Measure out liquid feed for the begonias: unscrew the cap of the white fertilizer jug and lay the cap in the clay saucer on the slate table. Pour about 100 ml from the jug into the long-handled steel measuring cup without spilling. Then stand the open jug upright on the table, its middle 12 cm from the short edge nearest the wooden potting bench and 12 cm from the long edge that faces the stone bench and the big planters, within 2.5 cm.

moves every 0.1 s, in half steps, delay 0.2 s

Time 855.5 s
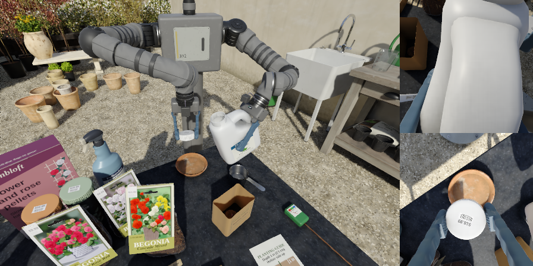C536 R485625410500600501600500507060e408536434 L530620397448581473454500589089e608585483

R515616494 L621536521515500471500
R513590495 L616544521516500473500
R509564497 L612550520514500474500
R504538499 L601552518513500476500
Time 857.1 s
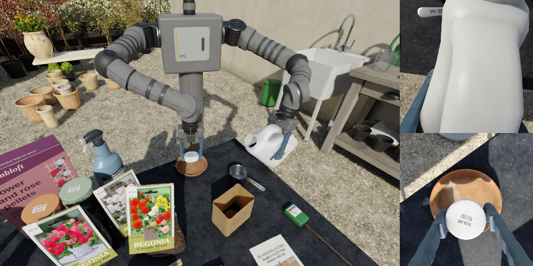C536 R488651409500600500600500506060e415555433 L571638404478597489455500589089e618574488

R500536500
R499544503
R499546503
R499540503
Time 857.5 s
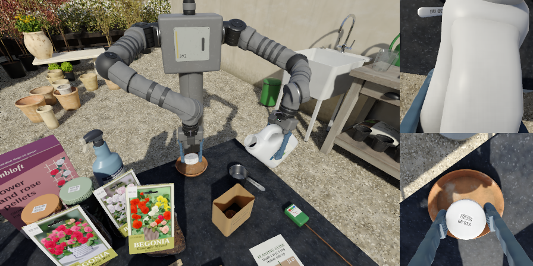C536 R488655409500600500600500506060e415556433 L571638404478597489455500589089e618574488

R500532500
R500522500
R500514500
hold
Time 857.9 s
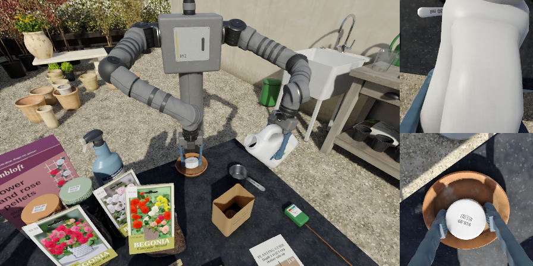C536 R488661409500600500600500506060e416560433 L571638404478597489455500589089e618574488

R500512500
hold
hold
hold
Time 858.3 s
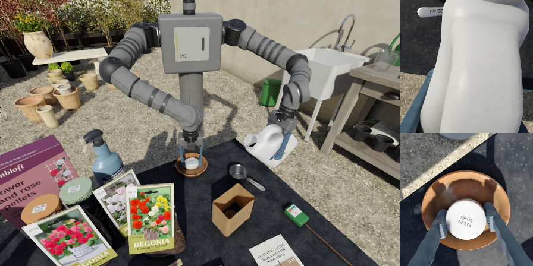C536 R488662409500600501600500506060e417561433 L571638404478597489455500589089e618574488

hold
R500500500
hold
hold
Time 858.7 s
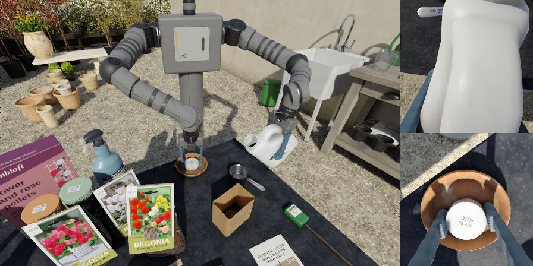C536 R488662408500600500600500506060e417561434 L571638404478597489455500589089e618574488

hold
R500498500500500500514
hold
hold
hold
